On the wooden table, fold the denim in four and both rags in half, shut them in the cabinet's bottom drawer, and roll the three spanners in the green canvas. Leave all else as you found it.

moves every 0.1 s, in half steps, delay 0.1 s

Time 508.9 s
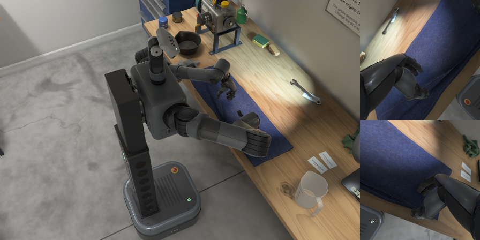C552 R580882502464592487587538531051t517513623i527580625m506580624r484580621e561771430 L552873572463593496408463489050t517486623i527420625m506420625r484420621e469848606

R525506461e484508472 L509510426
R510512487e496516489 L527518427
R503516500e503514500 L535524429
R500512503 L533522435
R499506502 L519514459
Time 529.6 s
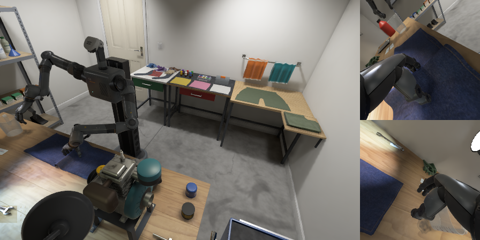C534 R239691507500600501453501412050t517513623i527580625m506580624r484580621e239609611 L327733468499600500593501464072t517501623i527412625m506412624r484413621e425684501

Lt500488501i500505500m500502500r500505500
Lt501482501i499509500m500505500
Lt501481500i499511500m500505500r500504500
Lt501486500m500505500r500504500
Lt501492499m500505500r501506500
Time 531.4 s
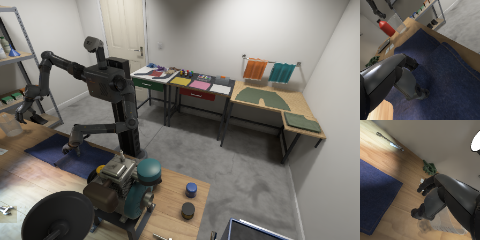C534 R239691507500600501453501412050t517513623i527580625m506580624r484580621e239609611 L327733468499600500593501465056t517490624i527417625m506418624r484417621e425684501

Lt500505500i501493500m500492500
Lt500504500
Lt501500500i500499500m500498500r500503500
L502510500t501491500i500505500m500503500r501506500
Lt501481499i499511500m500506500
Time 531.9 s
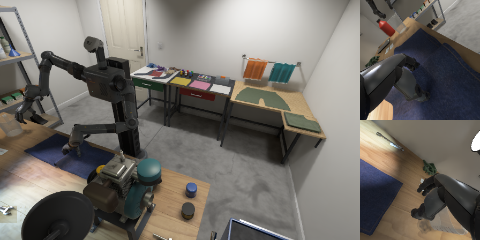C534 R239691507500600501453501412050t517513623i527580625m506580624r484580621e239609611 L327733468499600500593501465065t517494624i527413625m506412624r484415621e425684501

Lt502472496i499516499m500509499
Lt502473495i499517498m500509499r500502500
Lt501484497i499514499m500509500r501506500
Lt500496499r501508500
L504510499t499506502i500503500m500502501r500505500
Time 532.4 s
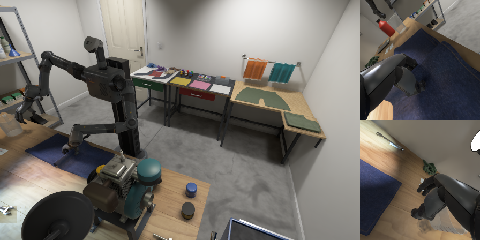C534 R239692507500600501453501412050t517513623i527580625m506580624r484580621e239609612 L326733468499600500593501464022t518464620i526427624m506425623r485423621e425684501

Lt499515503i500497501m500497501r500498500
Lt499520503i501492501m500494501r499494500
Li501492501m500493501
Lt499512501i501491501m500494501
Lt499508501i501492501m500495501
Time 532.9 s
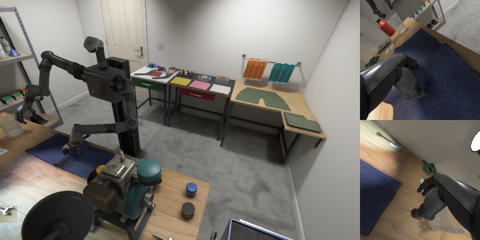C534 R239691507500600501453501412050t517513623i527580625m506580624r484580621e239609611 L327733468499600500593501465042t517482623i526425624m506422624r485421621e425684501

Lt500507501i501492501m500495501
Lt500505500i501492500
hold
L502510500t500498500i500499500m500501500r500502500
Lt501490499i500505500m500502500r500505500
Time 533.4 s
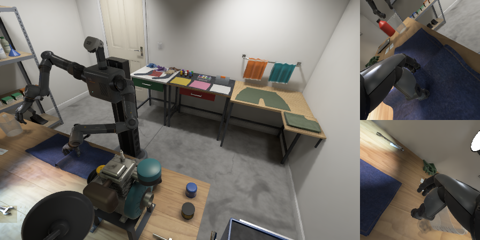C534 R239691507500600501453501412050t517513623i527580625m506580624r484580621e239609611 L327733468499600499593501464053t516489624i527419624m506419624r485421621e425684501

Lt501479497i499512499m500505499
Lt502469493i499518497m500508498
Lt502473493i499518497m500510498r500504499
L504510499t502485496i499514498m500508499r501506499
Lt500499501i500506500m500505501r501507500
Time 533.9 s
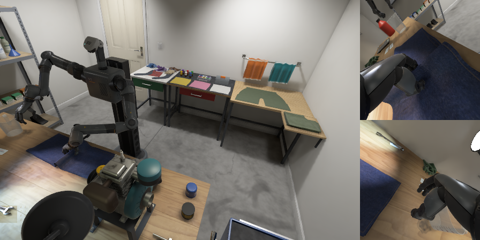C534 R239692507500600501453501412050t517513623i527580625m506580624r484580621e239609612 L326733468499600500593500464009t518458618i525436622m506430622r485428621e425684501

L504510499t499506503i500502501m500503501r501507500
Lt499508504i500500501r501506500
Lt499508503m500501501r500505500
Lt500506502i500499501
L504512499t500507501i500497501m500499501r500499500
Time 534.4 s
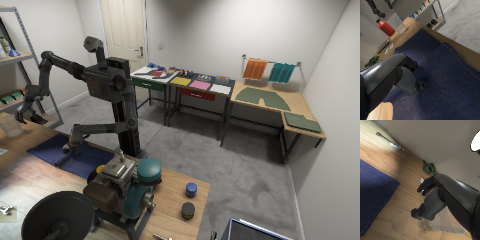C534 R239691507500600501453501412050t517513623i527580625m506580624r484580621e239609612 L326733468499600500593501464014t517465621i525437623m506433623r486436621e425684501

Lt500510502i501493502m500496501r499494500
L504512499t499512502i501490502m500494501r499491500
Lt499512502i501489502m500494501r499492500
L504512499t499511501i501489501m500494501
L502512500t500510501i501489501
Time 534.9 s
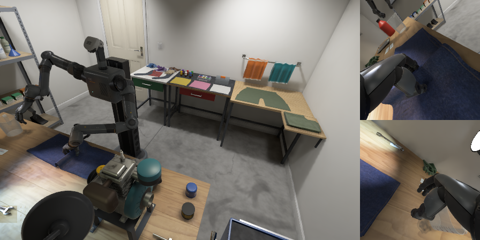C534 R239691507500600501453501412050t517513623i527580625m506580624r484580621e239609611 L327733468499600499593500464028t517475623i525433624m506429624r485428621e425684501

L502510500t500509501i501490501
Lt500502501i500497501m500501501r500502500
Lt500494499i500501500m500501500r500505500
Lt501485497i500506499m500503499
Lt502478495i499510498m500505499
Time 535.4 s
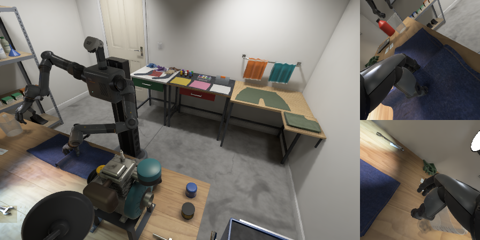C534 R239691507500600501453501412050t517513623i527580625m506580624r484580621e239609611 L326733468500600499593500464035t517478623i526428624m506427624r485430621e425684501

Lt502477494i499512498m500506499
Lt502479492i499513497m500507498r500502500
L504510499t502484494i499511498m500506499r500503500
Lt501491497m500505499r500505500
Lt501495499i499507499m500503500
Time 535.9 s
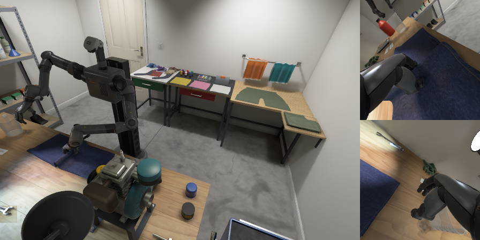C534 R239691507500600501453501412050t517513623i527580625m506580624r484580621e239609612 L326733468499600500593500464003t518456618i525438622m506435622r486434621e425684501

L504512499t500498500i500505499m500502500r500504500
Lt500500501i500504500m500502501r500503500
L504512499t500500501r500503500
Lt500497500i500505500m500502500
L504512499t501490497i499508498m500504499r500503500
Lt502487495i499510497m500505499
Lt502483493i499512496m500506498r500503500
L506512499t503480490i499515494m500508497
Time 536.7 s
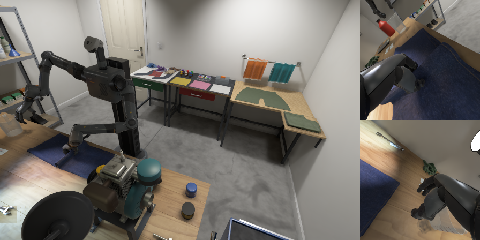C534 R239691507500600501453501412050t517513623i527580625m506580624r484580621e239609612 L326733468499600500593501464002t518457620i525439624m506438624r486440621e425684501

Lt503476488i499517494m500509497
Lt503476487i499518493
L504510499t504476487m500509496r500502499
Lt504476487i498519493m500510496r500502499
L504512499
Lr500502500
Lt504476487
L506512499i498520492m500511496r500502500
hold
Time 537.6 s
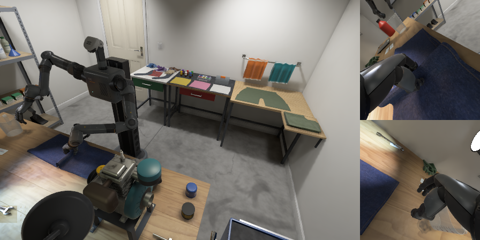C534 R239691507500600501453501412050t517513623i527580625m506580624r484580621e239609611 L326733468499600499593501464000t517455620i525439624m506438625r486442621e425684501

Lt504476487
Lm500512495r500502500
hold
Lt504476487i498521491
Lr500502499
L500500498500500500500
L502494498500500498500
L504490497
L504482499500500498500
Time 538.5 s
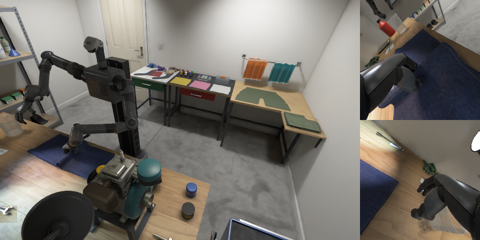C534 R239692507500600501453501412050t517513623i527580625m506580624r484580621e239610612 L326732468499600499593500464000t517455620i525439625m506438625r487444621e425684501

L504474499502500498500
L502470498
L500470498
L499464496
L499454494
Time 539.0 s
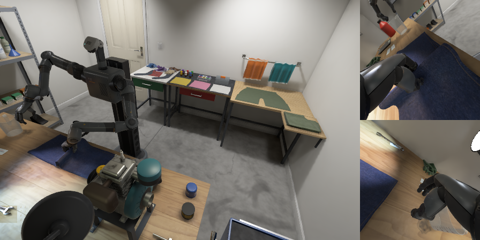C534 R239691507500600501453501412050t517513623i527580625m506580624r484580621e239609612 L327726467501600500593499464000t517455620i525439625m506438625r487444621e425682499

L499450494
L499450492
L497448492
L497450494
L499450494
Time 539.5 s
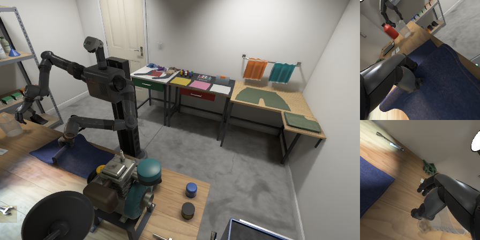C534 R239692507500600501453501412050t517513623i527580625m506580624r484580621e239609612 L327712466501600500593499464000t517455620i525439625m506438625r487444621e425678495

L499450494
L499450492
L499450494
L497450494
L499448492
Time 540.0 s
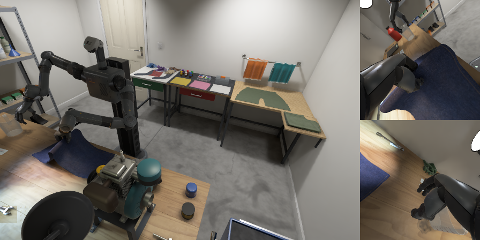C534 R239692507500600501453501412050t517513623i527580625m506580624r484580621e239609612 L326699464501600500593499464000t517455620i525439625m506438625r487444621e424674491

L498448490
L500448490
L500446488
L500446488
L498446488
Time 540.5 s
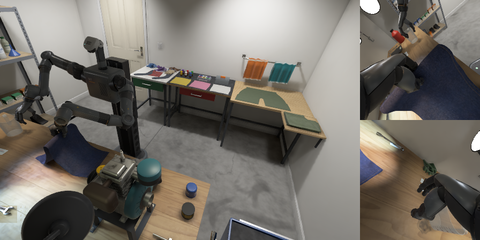C534 R239692507500600501453501412050t517513623i527580625m506580624r484580621e239609612 L326685461501600500593499464000t517455620i525439625m506438625r487444621e421668487

L498446490
L500446490
L500446488
L500446488
L500446488
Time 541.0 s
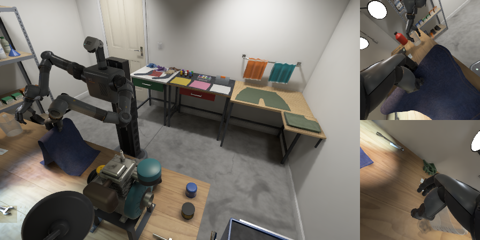C534 R239692507500600501453501412050t517513623i527580625m506580624r484580621e239609612 L326669457501600500593499464000t517455620i525439625m506438625r487444621e417660481

L500446488
L500446488
L500448490
L500446490
L500446488
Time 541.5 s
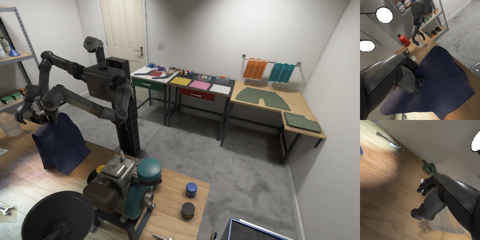C534 R239692507500600501453501412050t517513623i527580625m506580624r484580621e239609612 L326656454501600500593499464000t517454620i525439625m506438625r487444621e413654479

L498450488
L499468494
hold
L502500500500498500500
hold
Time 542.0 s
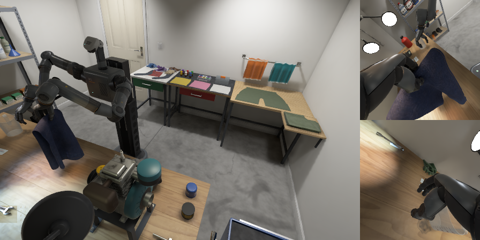C534 R239692507500600501453501412050t517513623i527580625m506580624r484580621e239609612 L326646452501600500593499464000t517455620i525439625m506438625r487445621e410648476

hold
L500498502
hold
hold
hold
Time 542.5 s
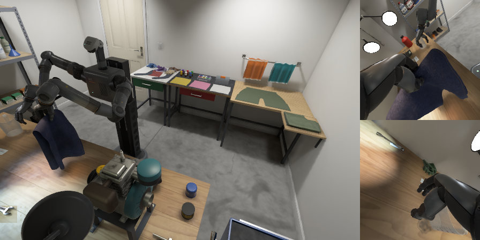C534 R239692507500600501453501412050t517513623i527580625m506580624r484580621e239609612 L326646452501600500594499465000t517455620i525439625m506438625r487445621e410648477

hold
hold
hold
hold
hold
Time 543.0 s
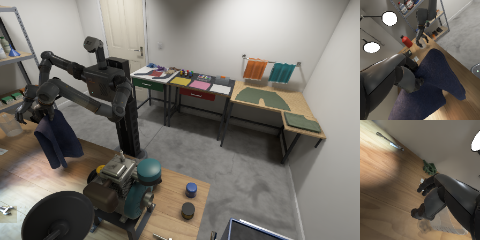C534 R239692507500600501453501412050t517513623i527580625m506580624r484580621e239609612 L326646452501600500594499465000t517455620i525439625m506438625r487445621e410648477

hold
hold
hold
hold
hold
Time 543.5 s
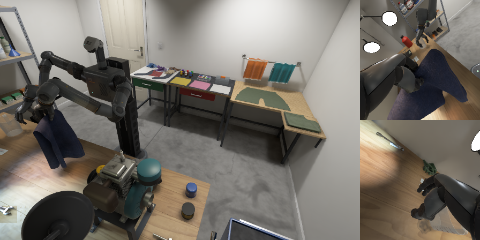C534 R239692507500600501453501412050t517513623i527580625m506580624r484580621e239609612 L326646452501600500594499465000t517455620i525439625m506438625r487445621e410648477

hold
hold
hold
hold
hold
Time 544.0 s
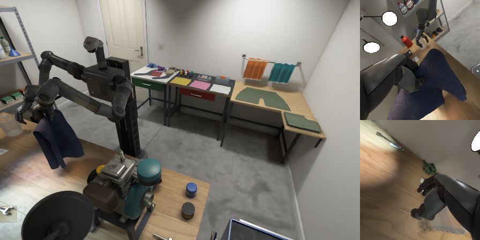C534 R239692507500600501453501412050t517513623i527580625m506580624r484580621e239609612 L326646452501600500594499465000t517455620i525439625m506438625r487445621e410648477

hold
hold
hold
hold
hold
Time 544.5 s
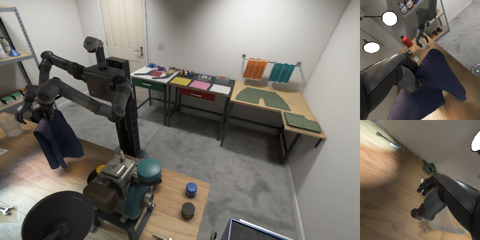C534 R239692507500600501453501412050t517513623i527580625m506580624r484580621e239609612 L326646452501600500594499465000t517455620i525439625m506438625r487445621e410648477

hold
hold
hold
hold
hold
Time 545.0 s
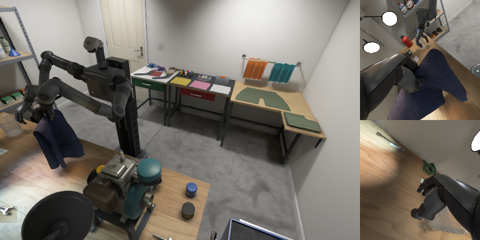C534 R239692507500600501453501412050t517513623i527580625m506580624r484580621e239609612 L326646452501600500594499465000t517455620i525439625m506438625r487445621e410648477

hold
hold
hold
hold
hold
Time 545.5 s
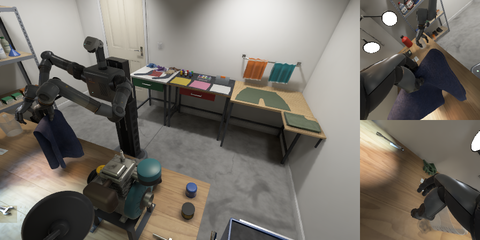C534 R239692507500600501453501412050t517513623i527580625m506580624r484580621e239609612 L326646452501600500594499465000t517455620i525439625m506438625r487445621e410648477

hold
hold
hold
hold
hold
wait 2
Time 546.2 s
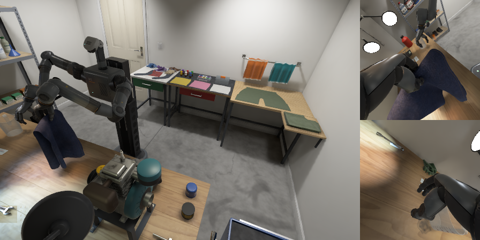C534 R239692507500600501453501412050t517513623i527580625m506580624r484580621e239609612 L326646452501600500594499465000t517455620i525439625m506438625r487445621e410648477

hold
hold
hold
L528498496
L555496489
L567494485e556490505
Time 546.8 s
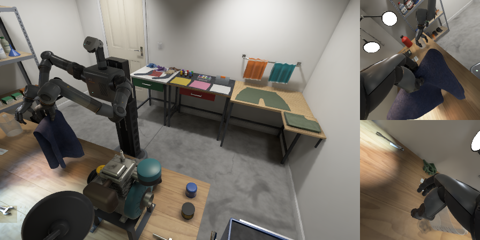C534 R239692507500600501453501412050t517513623i527580625m506580624r484580621e239609612 L331646451501600500594499465000t517454620i525439625m506438625r487445621e414649477

L569494487e562484506
L567494487e552494510
L565494488e546496511
L563494488e555482514
L565494488e555480516
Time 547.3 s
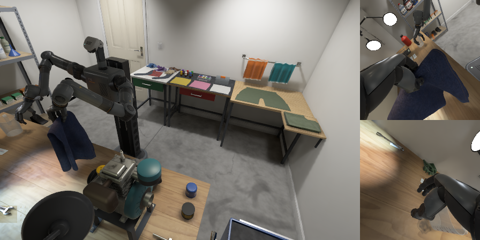C534 R239692507500600501453501412050t517513623i527580625m506580624r484580621e239610612 L347645448501600500594499465000t517454620i525439625m506438625r487445621e426646479

L565492488e547488517
L565494488500502500500
L565494488e541490518
L565496488500500500500e550476522
L565494488e544476521
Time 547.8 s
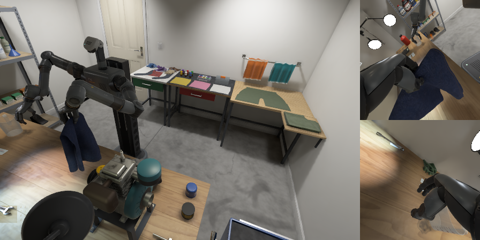C534 R239692507500600501453501412050t517513623i527580625m506580624r484580621e239610612 L365644444500600500593499464000t517454620i525439625m506438625r487445621e439643483

L565494488e536488521
L565494488e534488521
L565494486e538472524
L565494486e536470525
L557498491
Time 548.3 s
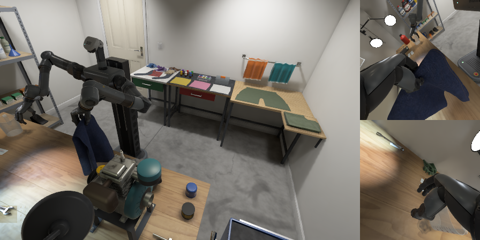C534 R239692507500600501453501412050t517513623i527580625m506580624r484580621e239609612 L383643440500600500594500465000t517454620i525439625m506438625r487445621e450637489

L528512498
L494528503499500496500
L477536508499500494500
L475538510499500494500
L477536510497500496500
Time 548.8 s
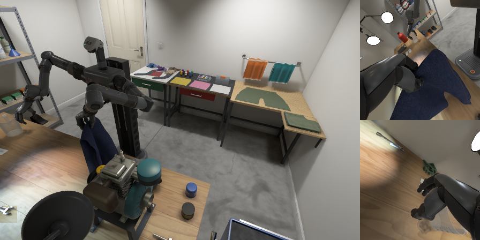C534 R239692507500600501453501412050t517513623i527580625m506580624r484580621e239610612 L386649440503600499593497464000t517455620i525439625m506438625r487445621e454637492

L477536510497500496500
L475536510497500494500
L470536513497500494500
L468536513497500494500
L470534513497500494500
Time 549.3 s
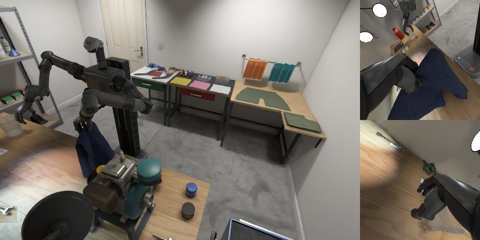C534 R239692507500600501453501412050t517513623i527580625m506580624r484580621e239610612 L378660443508600497593491465000t517454620i525439625m506438625r487445621e453641492

L468536515497500494500
L470536515497500494500
L470534513497500494500
L470534513499500492500
L468534515497500492500
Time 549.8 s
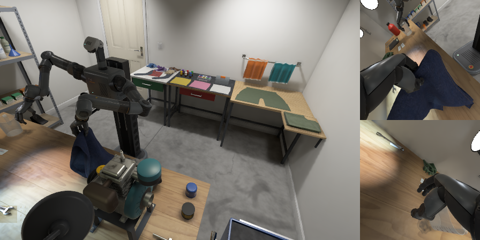C534 R239692507500600501453501412050t517513623i527580625m506580624r484580621e239610612 L371669447514599494592485465000t517454620i525439625m506438625r487445621e451644491

L468536515497500494500
L470534513497500494500
L470534513497500494500
L468536515497500494500
L470534513497500494500
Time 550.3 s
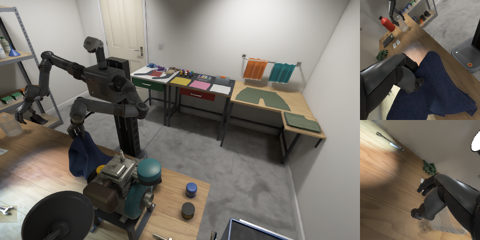C534 R239692507500600501453501412050t517513623i527580625m506580624r484580621e239610612 L362679450520598492591478465000t517454620i525439625m506438625r487445621e446648489

L483518509
hold
L500500502500500500500
hold
hold
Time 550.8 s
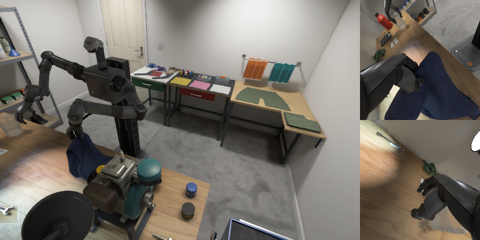C534 R239692507500600501453501412050t517513623i527580625m506580624r484580621e239610612 L359682452522597491591476466000t517455620i525439625m506438625r487445621e444650488

hold
hold
hold
hold
hold
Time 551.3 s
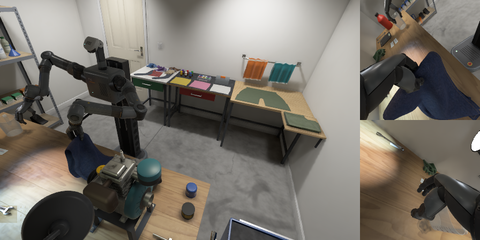C534 R239692507500600501453501412050t517513623i527580625m506580624r484580621e239610612 L359682452522597491591476466000t517455620i525439625m506438625r487445621e444650488

hold
hold
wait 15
L504496499
L513482494502500502500
L524468488503500506500
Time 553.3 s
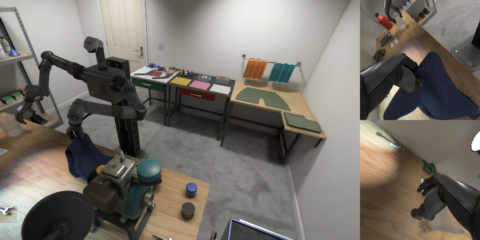C534 R239692507500600501453501412050t517513623i527580625m506580624r484580621e239610612 L359682452522597491591476466000t517455620i525439625m506438625r487445621e444650488

L530462485503500508500
L532460487503500506500
L530460487503500506500e519474507
L530460487503500506500e517478507
L530458485503500506500
